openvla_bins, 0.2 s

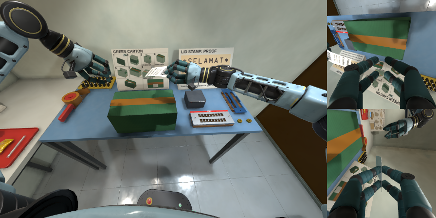R 23 -164 478, -95 -19 26, -10 -61 -79, 0, tips 18 -5 130, 19 6 130, -19 6 130, -19 -5 130. L -237 -131 443, 38 34 86, -92 26 30, 12, tips 19 14 131, 19 -14 131, -19 -13 131, -19 14 131. Base. Head 6 49. Camera 580, 0 -66 -75

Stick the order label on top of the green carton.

110 148 127 122 118 88 1 128 128 128 128 128 128 128 128 128 128 128 128 121 137 127 107 143 122 27 128 128 128 128 128 128 128 128 128 128 128 128 128 128 128 128 128
